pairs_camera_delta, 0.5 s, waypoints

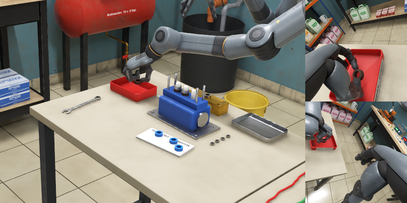R 179 -335 1960, -5 90 43, -100 -6 0, 96, tips 17 -13 122, 29 106 123, 6 107 125, -18 107 121. L -58 -72 1889, -2 84 54, 100 5 -4, 10, tips 17 -28 108, 25 -63 109, 6 -44 67, -13 -41 60. Base. Camera 787, 5 -90 -43

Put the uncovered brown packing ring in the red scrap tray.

R: position x=+0 y=+0 z=+1 | L: position x=-1 y=+26 z=+6 rotation rx=-0.4 ry=+0.1 rz=-0.1 grip=-1 middle middle_x=+0 middle_y=+0 middle_z=+1 ring ring_x=+0 ring_y=+0 ring_z=+1 | base forward=+0 left=+0 turn_left=+0.0
